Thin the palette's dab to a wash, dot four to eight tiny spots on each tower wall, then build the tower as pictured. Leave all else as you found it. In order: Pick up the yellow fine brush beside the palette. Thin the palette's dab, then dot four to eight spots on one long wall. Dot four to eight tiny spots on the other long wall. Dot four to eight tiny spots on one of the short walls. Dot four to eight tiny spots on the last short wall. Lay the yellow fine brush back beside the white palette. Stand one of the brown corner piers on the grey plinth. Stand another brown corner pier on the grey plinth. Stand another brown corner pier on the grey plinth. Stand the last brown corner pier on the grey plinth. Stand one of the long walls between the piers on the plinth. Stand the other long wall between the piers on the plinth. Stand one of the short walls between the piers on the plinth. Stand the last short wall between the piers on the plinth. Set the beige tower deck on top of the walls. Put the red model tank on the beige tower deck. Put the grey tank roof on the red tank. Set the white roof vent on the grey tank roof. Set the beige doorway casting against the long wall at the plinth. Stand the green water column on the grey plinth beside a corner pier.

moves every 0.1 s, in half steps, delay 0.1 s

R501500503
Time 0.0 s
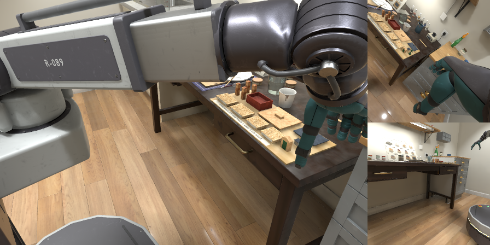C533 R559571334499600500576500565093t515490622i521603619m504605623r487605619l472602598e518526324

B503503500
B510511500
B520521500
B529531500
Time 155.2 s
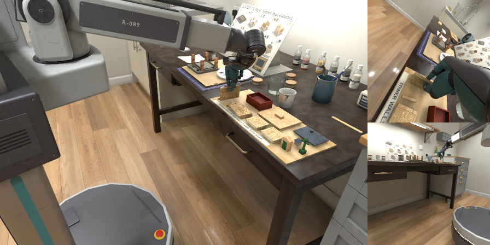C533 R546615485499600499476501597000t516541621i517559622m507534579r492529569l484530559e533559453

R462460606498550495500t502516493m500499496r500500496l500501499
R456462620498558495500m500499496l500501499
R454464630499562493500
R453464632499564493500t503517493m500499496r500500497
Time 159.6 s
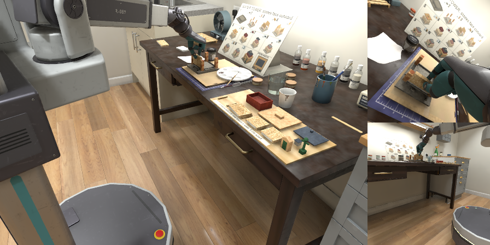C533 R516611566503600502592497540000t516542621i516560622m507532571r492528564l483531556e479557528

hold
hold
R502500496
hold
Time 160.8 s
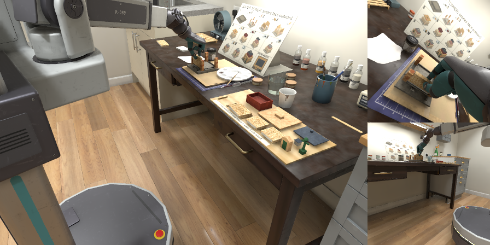C533 R516612565506600504591493540000t516542621i516560622m507532571r492528564l483531556e477558527

R503510499
R503506499
R503504499
hold
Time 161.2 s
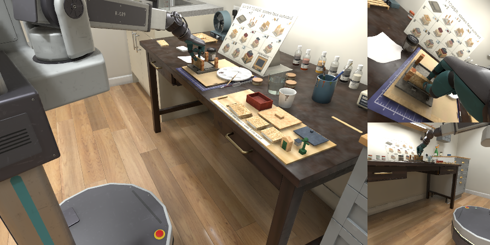C533 R516614565507600505591491540000t516542621i516560622m507532571r492528564l483531556e477560527

hold
hold
hold
hold
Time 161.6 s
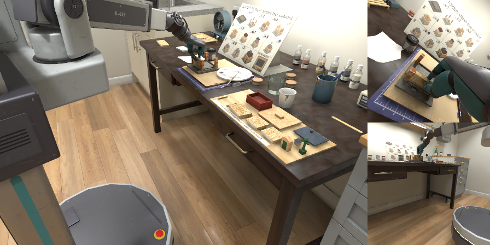C533 R516614565507600505591491540000t516542621i516560622m507532571r492528564l483531556e477561527

hold
hold
hold
hold
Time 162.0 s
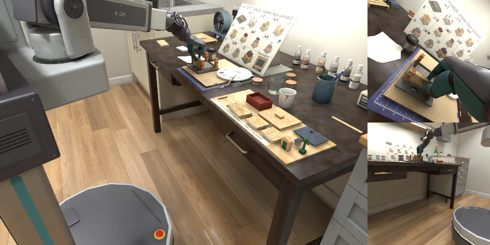C533 R516614565507600505591491540000t516542621i516560622m507532571r492528564l483531556e477561527

hold
hold
hold
hold
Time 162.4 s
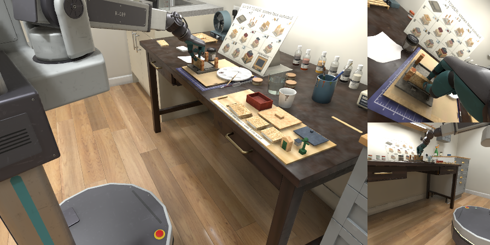C533 R516614565507600505591491540000t516542621i516560622m507532571r492528564l483531556e477561527

Rm500500499
R502498501t501508497i501493498r500500499
Rt500499500i500501500m500500501r500501500
Rm500500501r499500500
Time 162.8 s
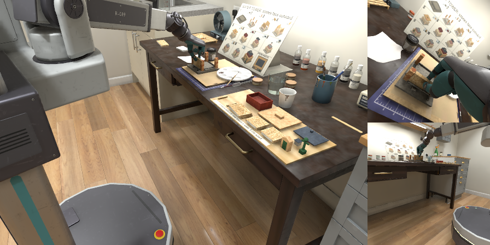C533 R516614565507600505591491540000t516542621i516560622m507533570r492528564l483531556e477561527

Rt500499500r500500499
Rt500499500i499500500r500500499
R501498498i499501500m500500499
R502494494500502500500t500494500i499505501m500500501r500500501l500500501
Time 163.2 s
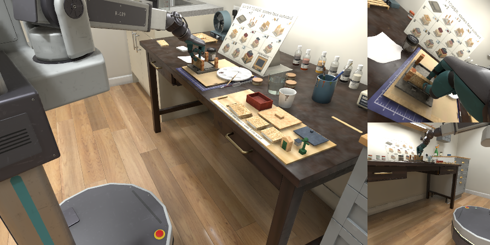C533 R516614566507600505591491540000t515540621i516562622m507533571r492529565l483531557e477560527

R505490489497504501500t500488500i499509501m500502505r499501505l500500506
R512488472495512502500t500485501i500512501m500502510r499501506l500499507
R521488450492520503500t500485500i500512500m500501506l499501507
R535490421489532506500t500486500i500512500m500500507r500501503l500501504
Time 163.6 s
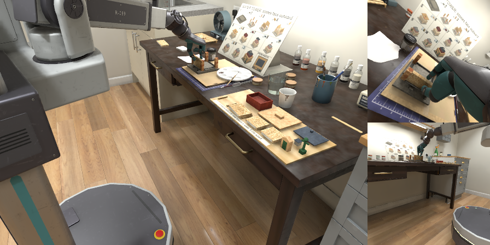C533 R517612563507600503593492536008t515529622i515571623m507534576r492529569l483530561e477559526

R544494399485544511500t500487500i500512499m499501506r500501503l500501503
R551500383482552512500t500488500i500511499r500501503l500501502
R553506373480554511500t500488500i500511498r500501503l500501502
R557508368478554512500t500488500i500511498m500501502r500501503l500501502
